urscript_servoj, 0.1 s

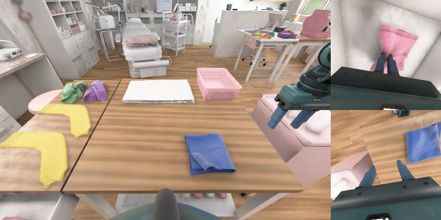R joints 78 73 -60 112 -87 109 -141, 392 -359 990, 0 0 -100, 1 100 0, 60. L joints 57 109 -113 123 54 -42 31, 150 494 711, 0 11 -99, -1 99 11, 10. Torso joints 341. Base. Head 0 40. Camera 114 0 1279, 77 0 -64, 0 -100 0
servoj([1.3567, 1.2694, -1.0473, 1.9500, -1.5116, 1.8954, -2.4614]) # right
rq_move(116) # right
servoj([0.9980, 1.9045, -1.9803, 2.1416, 0.9484, -0.7397, 0.5457]) # left
rq_move(232) # left
set_torso([0.341])
set_base([0.000, 0.000, 0.0000])
set_head([0.0015, 0.6995])

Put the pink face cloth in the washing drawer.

servoj([0.9738, 1.9986, -1.8814, 2.1593, 1.0986, -0.7521, 0.3820]) # left
rq_move(242) # left
